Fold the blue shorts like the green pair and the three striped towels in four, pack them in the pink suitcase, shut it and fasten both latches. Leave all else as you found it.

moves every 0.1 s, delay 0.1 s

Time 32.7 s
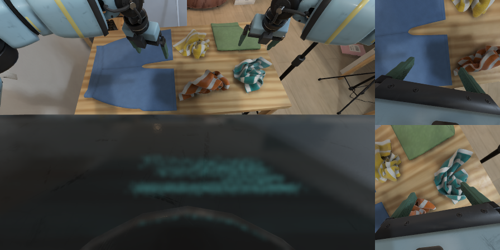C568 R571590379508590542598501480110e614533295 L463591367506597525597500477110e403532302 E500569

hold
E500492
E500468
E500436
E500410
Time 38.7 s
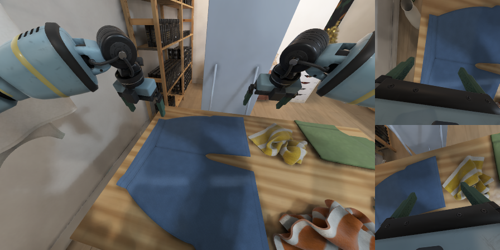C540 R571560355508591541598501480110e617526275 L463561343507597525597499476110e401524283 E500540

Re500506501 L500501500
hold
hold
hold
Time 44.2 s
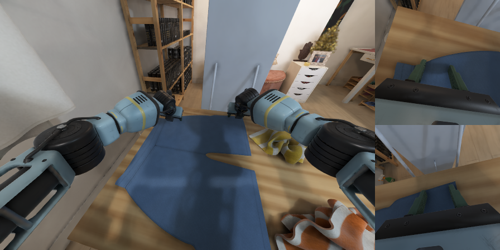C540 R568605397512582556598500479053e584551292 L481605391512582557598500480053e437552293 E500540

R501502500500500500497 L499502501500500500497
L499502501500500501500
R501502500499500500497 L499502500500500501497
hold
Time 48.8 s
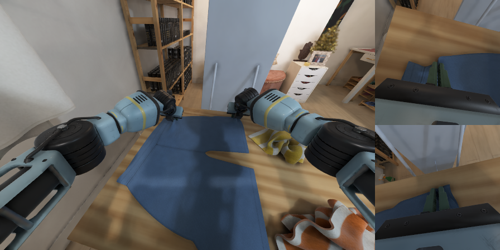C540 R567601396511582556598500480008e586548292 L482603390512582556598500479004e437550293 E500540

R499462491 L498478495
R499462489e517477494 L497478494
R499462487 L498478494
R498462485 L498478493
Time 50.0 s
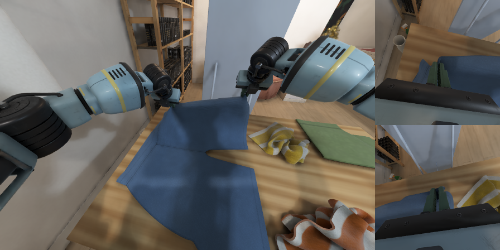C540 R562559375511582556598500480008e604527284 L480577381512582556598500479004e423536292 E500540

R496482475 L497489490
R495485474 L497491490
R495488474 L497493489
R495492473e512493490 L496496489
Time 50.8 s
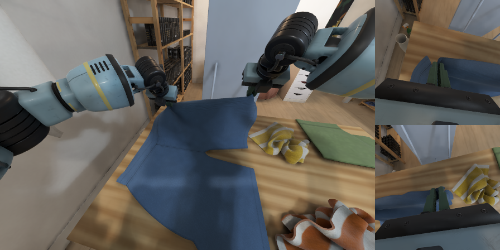C540 R558550356511582556598500480008e611522278 L478572373512582556598500479004e416533290 E500540

hold
hold
hold
R501500500501500500500
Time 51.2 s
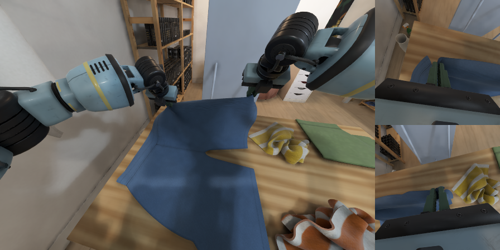C540 R558550356511582556598500480008e611522278 L478572373512582556598500479004e416533290 E500540

hold
hold
R501499501
hold
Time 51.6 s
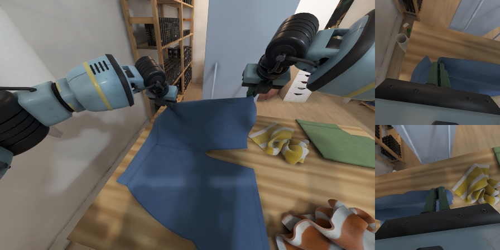C540 R558550356511582556598500480008e612522278 L478572373512582556598500479004e416533290 E500540

hold
hold
hold
hold
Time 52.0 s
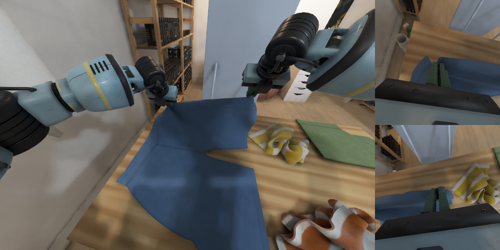C540 R558550356511582556598500480008e612522278 L478572373512582556598500479004e416533290 E500540

hold
B498500500
B492502500
B480504500
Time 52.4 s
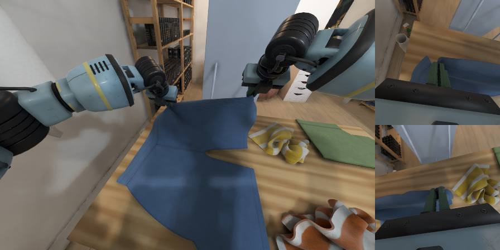C540 R558550356511582556598500480008e612522278 L478572373512582556598500479004e416533290 E500540

B467507500
B456510500
B448512500
B441513499
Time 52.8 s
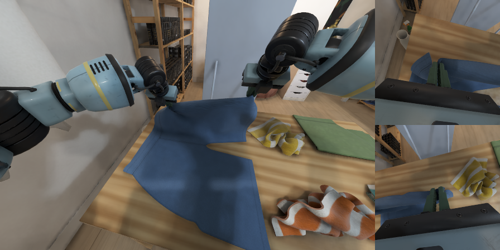C540 R558551356511582556598500480008e611522278 L478572373512582556598500479004e416533290 E500540

B438513499
B437514500
B439513500
B443512500
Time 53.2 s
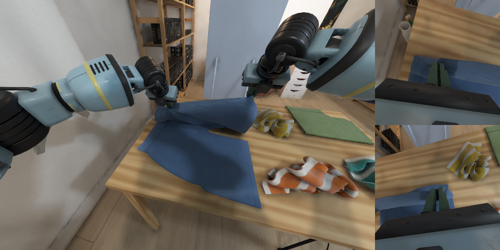C540 R558550356511582556598500480008e611522275 L478572373512582556598500479004e415533287 E500540

B450511500
B459509500
B470507500
B482504500
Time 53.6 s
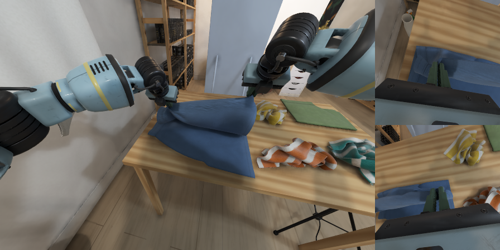C540 R558550356511582557598500480008e612522277 L478572373512582556598500479004e416533290 E500540

hold
hold
hold
hold
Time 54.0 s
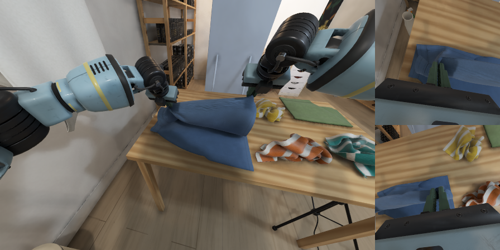C540 R558550356511582556598500480008e612522278 L478572373512582556598500479004e416533290 E500540

hold
hold
hold
R500500500 L500500500500500500500
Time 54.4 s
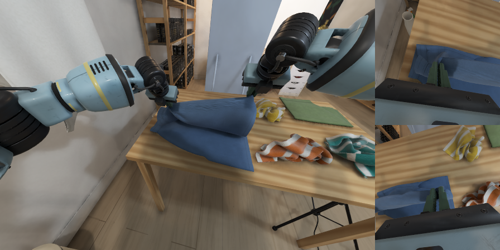C540 R558550356511582556598500480008e612522278 L478572373512582556598500479004e416533290 E500540

hold
E494502
E483508
E474513
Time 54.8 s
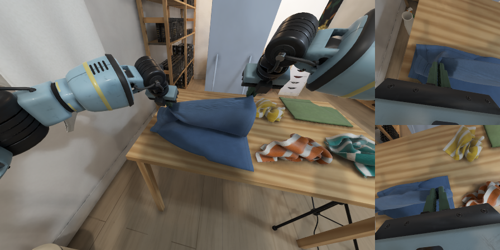C540 R557550357511582557598500481008e611522279 L477572372512582556598500480004e415533289 E499540

E478511
hold
hold
hold
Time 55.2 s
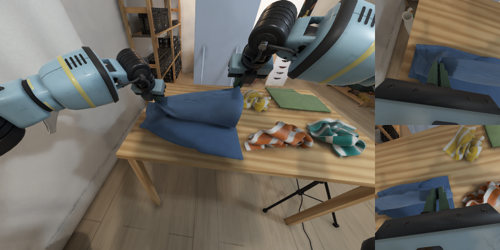C542 R546549362506582557599500489008e606521289 L465571371507582557599500488004e410532282 E495543

hold
hold
hold
R501495508505500499500 L501495510505499500500
R502489516511500498500 L502489521511499499500
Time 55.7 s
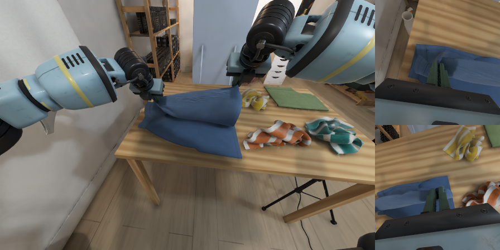C543 R545549362506581558599500490008e606521289 L464571371507582557599500489004e410532282 E494543

R503487519513500498500 L503487525514500498500
R502487519513500498500 L503487525514500498500
R502487519513500499500 L503486525514500499500
R503488520514500499500 L503487526514500499500
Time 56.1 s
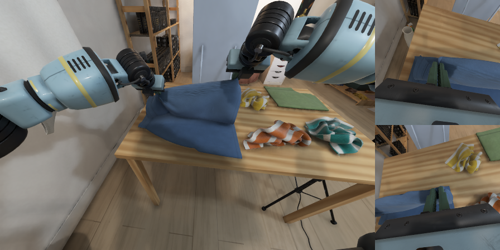C543 R546544369507571570599500490008e606521289 L465566380508571570599500489004e412533283 E494543

R503492521515500498500 L503490525515500498500
R503495522515500498500 L503493525515499498500
R502497523515500498500 L503495525516499498500
R503497523516500498500e499506502 L503495525516500498500
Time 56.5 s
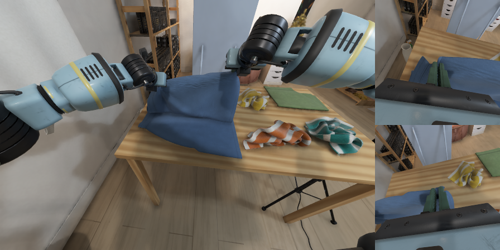C543 R547541380509552585599500490008e606524290 L466561392508552585600500490004e416537285 E494543

R502497523516500498500 L503495525516500498500
R502496521515500499500 L503494523515500498500
R501498512509500499500 L503497514509500499500
L501499505
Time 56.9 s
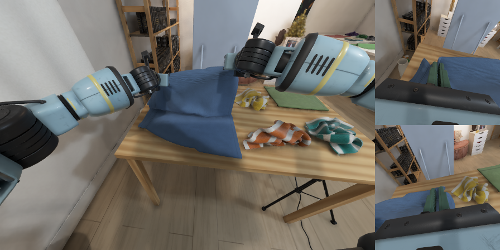C543 R548540389510532594599500489008e605527291 L467559402510532594599500490004e421542286 E494543

R500498500501500500500 L500498500501500500500
R500499499
hold
L500501500
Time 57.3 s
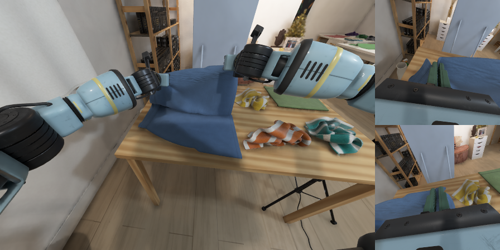C543 R548539389510531595599500490008e605528291 L467559403510531595599500490004e421543286 E494543

hold
R500500500
hold
hold
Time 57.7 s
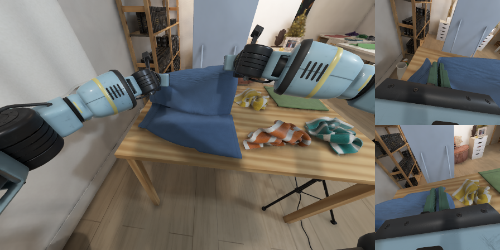C543 R548539389510531595599500490008e605528291 L467559403510531595599500490004e421543286 E494543

hold
hold
hold
hold
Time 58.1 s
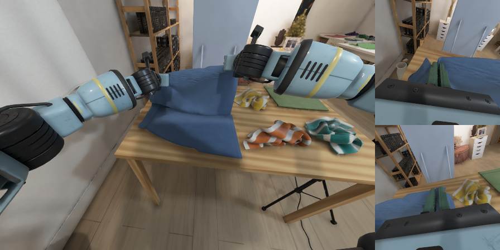C543 R548539389510531595599500490008e605528291 L467559403510531595599500490004e421543286 E494543

hold
hold
hold
hold
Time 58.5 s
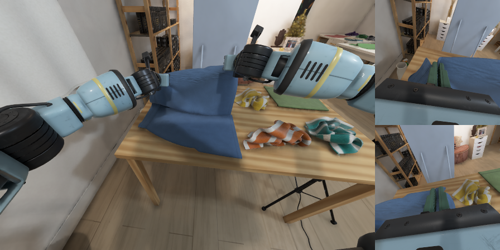C543 R548539389510531595599500490008e605528291 L467559403510531595599500490004e421543286 E494543

hold
hold
hold
hold
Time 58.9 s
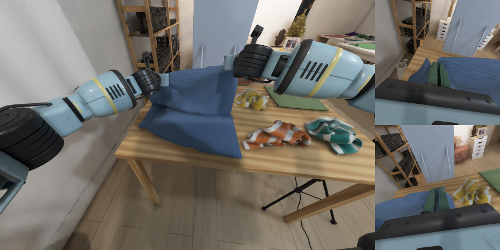C543 R548539389510531595599500490008e605528291 L467559403510531595599500490004e421543286 E494543

hold
hold
hold
hold
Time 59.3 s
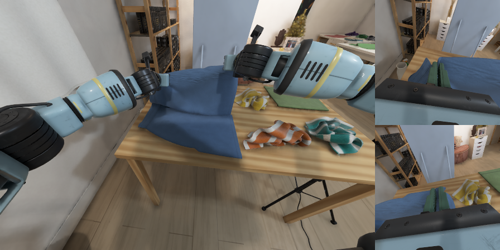C543 R548539389510531595599500490008e605528291 L467559403510531595599500490004e421543286 E494543

hold
hold
hold
hold
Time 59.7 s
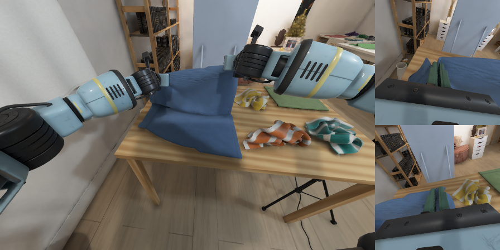C543 R548539389510531595599500490008e605528291 L467559403510531595599500490004e421543286 E494543

hold
hold
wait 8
R499511488 L499507491499500500500
R497522475 L498514483498500500500e482503495
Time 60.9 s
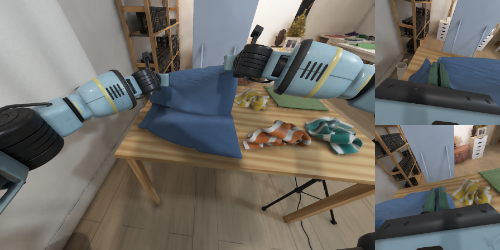C543 R548540389510531595599500490008e605528291 L467560402510531595599500490004e421543286 E494543

R497528469 L496518479498500500500
R497527470499500500500e510509495 L497517479497500500500
R497528470e509508495 L497518480497499500500
R497528470e509509495 L497517480497499500500
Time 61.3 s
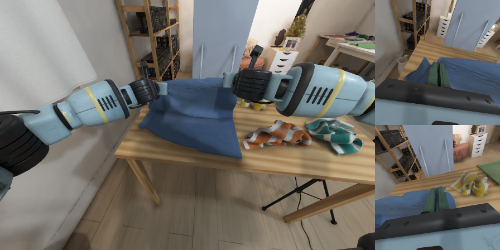C543 R547551376510532594599500490008e610532289 L466567393510535593599500490004e413545283 E494543

R497528470 L497517480497500500500
R497527470499500500500 L498518479
R497528471 L497518480498500501500
R496528471e500498500 L497518480497500501500
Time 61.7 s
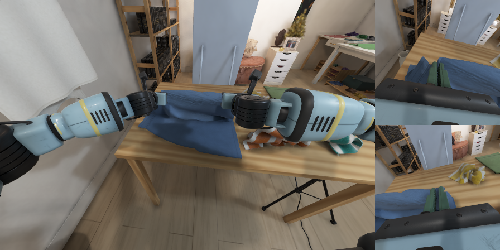C543 R545565362510532594599500490008e614538287 L465576384509538592599500490004e405550280 E494543

R495528470499500501500e494479503 L498517480497500500500
R496526470e488468506 L497517480497499500500
R497528470498501500500e480466508 L497518479
R497528470e472467511 L497516480498500500500
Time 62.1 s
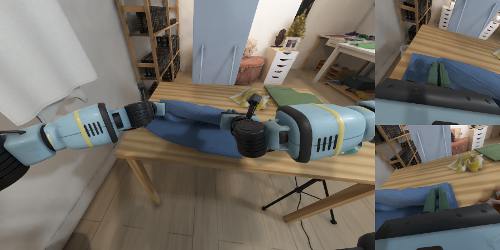C543 R544575351509532594600500490008e612531288 L465582376509542590600500490004e402552278 E494543

R498530470e469474512 L497520479497500500500
R498527471499500500500e466481512 L497516480497500500500
R498528470498501500500e464490513 L497518480497500501500
R498525472e467498512 L497515482498500501500
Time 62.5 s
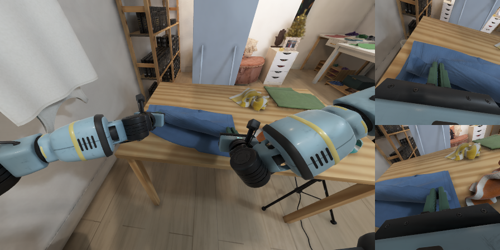C543 R542588337509533594600500490008e595519294 L464591366510546588599500489004e396556274 E494543

R499517482e479501508 L498511488
R500506494 L498503497499499500500
R501501499
hold
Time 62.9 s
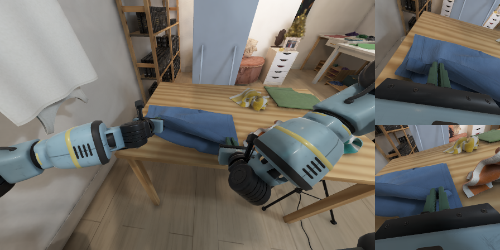C543 R542593332510534594599500490008e589519296 L463593362510547588599500489004e395557273 E494543

hold
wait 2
R501500500499500500540 L499500501500499500540
R501500500499500500540 L499500501500499500540
R500499500500500500540 L499500501500500500540
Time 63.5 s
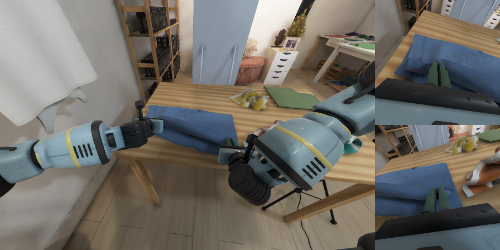C543 R542593332510534594599500490016e590519296 L463593362509547588599500490012e395557273 E494543

R499499501500500500536 L500499501500500500540
hold
hold
hold
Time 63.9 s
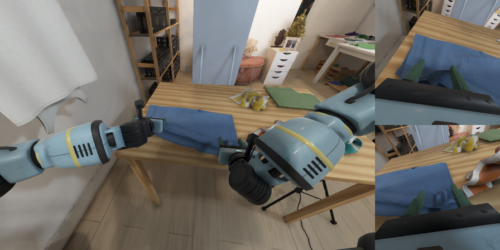C543 R542592332510534593599500490066e590519296 L463593363509547588599500490066e395557273 E494543

hold
R500499499 L500500499
R499496493495500500500e509498496 L499496492498500501500
R498491486491500501500e520497492 L498492484495500501500
R498488483489500502500e525496490 L498489480493500501500
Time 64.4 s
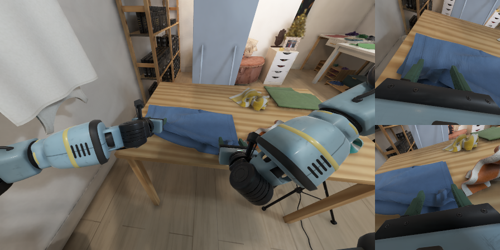C543 R542591330510539592599500490066e591519295 L463592360509549587599500490066e395556272 E494543

R498487484488500501500e525498489 L497488480492500501500
R499481491486500501500e530497484 L497481487489500501500
R500474496484500501500e531491480 L498474493486500502500
R500468499484500502500e529490480 L500466497485500502500
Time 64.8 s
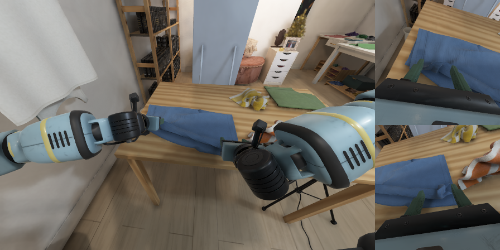C543 R542582324509559580599499489066e606516288 L462583353508563577599500490066e392546272 E494543

R500469499483500502500e522490482 L500468496485500502500
R500471500483500502500e516488484 L499469496485500502500
R500470500483500502500e512493488 L499469496484499502500
R500469499482500502500e507498493 L500468496484499502500
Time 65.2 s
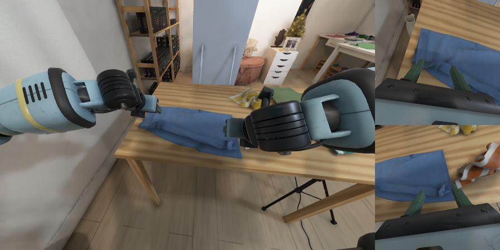C543 R541571324507575566599500489066e612513282 L462571352507577564599500490066e394537274 E494543

R500473499483500502500e503502498 L500470496486500502500
R500484499490500501500e501502500 L500482497491500501500
Re500502501
R500500500
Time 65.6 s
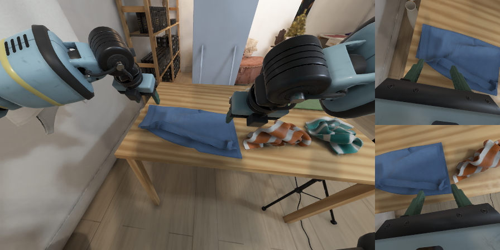C543 R541561323505587550599500490066e615513281 L462561350505587550599500490066e400528277 E494543

R500500500500500500500
hold
hold
B503497498
B508491495
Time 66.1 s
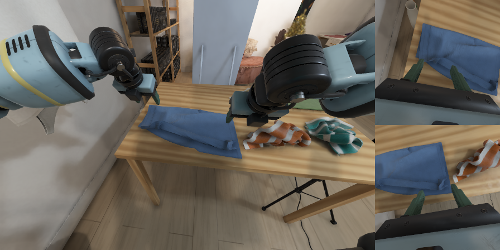C543 R541561323505587550599500490066e615513281 L462561350505587550600500490066e400528277 E494543

B513485492
L502501502 B517479489
B521474486
B524470484
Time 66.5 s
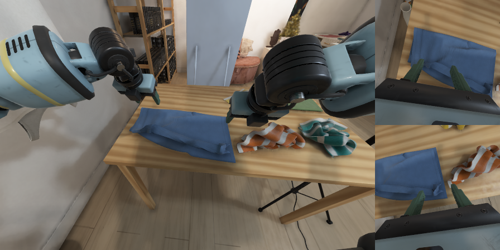C543 R541561323505587550599500490066e613513280 L462561350505586550600500490066e398528275 E494543

B527466482
B528464481
B529464480
B528465480
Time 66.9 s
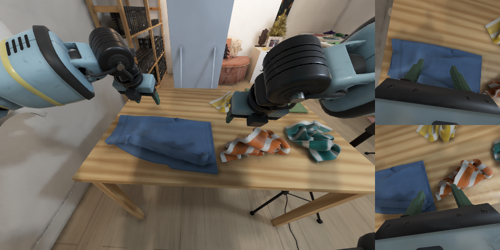C543 R541561323505587550599500490066e612513279 L462562350505587550600500490066e397528274 E494543

B528466481
B525468483
B522472485
B519476487
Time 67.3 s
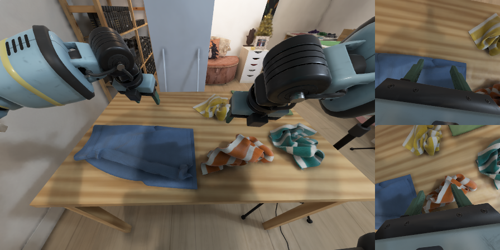C543 R541562323505587550599500490066e614513280 L462562350505587550600500490066e400528276 E494543

B515482490
B510488494
B505495497
hold
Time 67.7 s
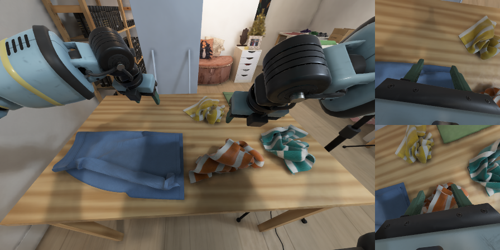C543 R541561323505587550599500490066e614513280 L462562350505587550600500490066e400528276 E494543

hold
hold
hold
R482510496494501501514 L489509492495501501514
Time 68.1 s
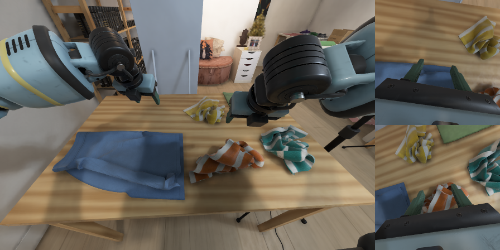C543 R541561323505587550599500490066e615513281 L462561350505586550600500490066e400528277 E494543

R463519491489502502500 L477519483490502502500
R454523490487502502500 L471523480489503502500
R455522490487501502500e460503523 L473522480489503502500
R456522489487501502500 L474522479488502502500
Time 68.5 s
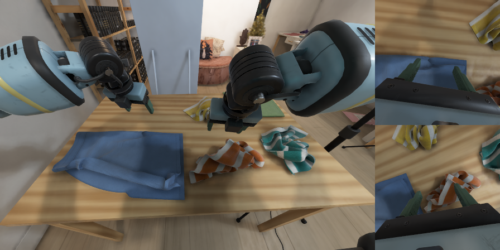C543 R524570319504594533599500487080e599514291 L452570342504593536599501486080e393531273 E494543

R456521489487502502500 L474522479488502503500
R456522489487502502500 L473522479488503503500
R456521490487502503500 L473521480488503502500
R456521490487502503500 L473521480488502502500
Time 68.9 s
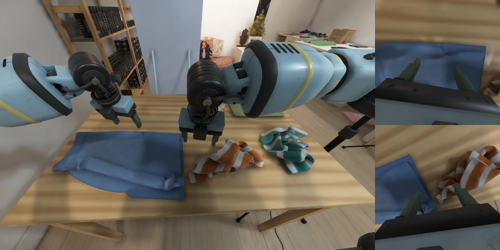C543 R505580314502599514599500484080e581520298 L440580333503598519598501482080e386535268 E494543

R456521489487502503500e459515509 L473521480488502502500
R455521489487501503500e458517507 L473522479488503502500
R455521490487501502500 L472521479488503503500
R455521490487502502500 L473520479489502503500
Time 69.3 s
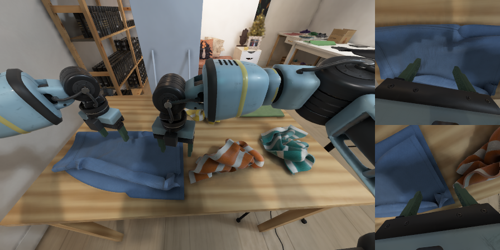C543 R486588309499600494598500482080e563528301 L429588324500600502598501478080e381539264 E494543

R458519490488502502500 L475519481489502502500
R474511493493501502500 L484512488
hold
R501500500
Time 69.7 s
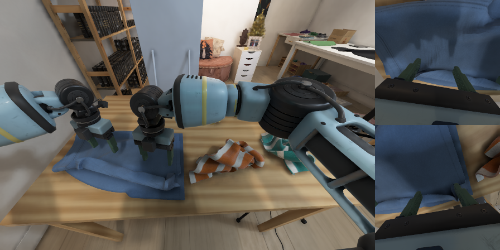C543 R474594306497598483598500480080e552534301 L422594319498600492597500476080e379541261 E494543

hold
R500502501 L500501500499500500500
R500507501 L499507500
R500513501 L500514500
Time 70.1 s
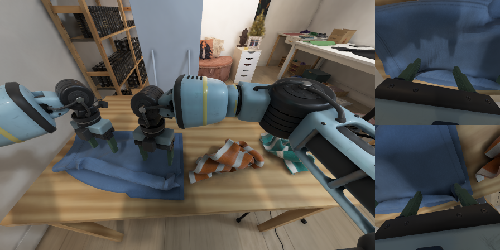C543 R474595306497599483598500480080e552535301 L422595319498600491597500476080e379541261 E494543

R500517501 L500517500e500503500
R500516500 L500516499
R500510494 L498509493
R500503486 L497503486
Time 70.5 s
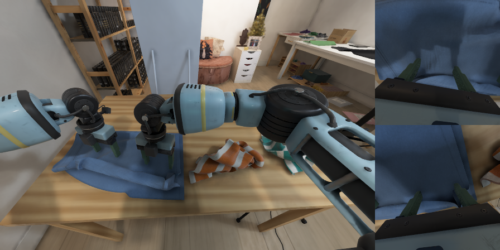C543 R474601306497599483598500480080e552537301 L422601318498600491597500476080e379542261 E494543

R499500482 L495500482
R499499483 L495500482
R500500483 L495500482
R500500483 L496500482
